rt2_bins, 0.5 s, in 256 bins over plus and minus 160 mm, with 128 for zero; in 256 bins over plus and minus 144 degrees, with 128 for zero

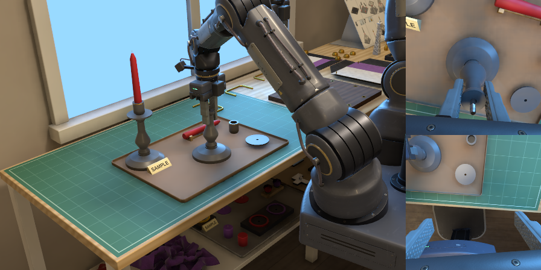R 415 -162 305, 0 0 -100, 0 -100 0, 110. L 529 -5 122, 0 -1 -100, 0 -100 1, 27. Base. Camera -233 1010 668, 56 -71 -43, -80 -59 -5

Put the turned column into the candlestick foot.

0 128 128 128 128 128 128 0 128 128 128 128 128 128 148 128 128 128
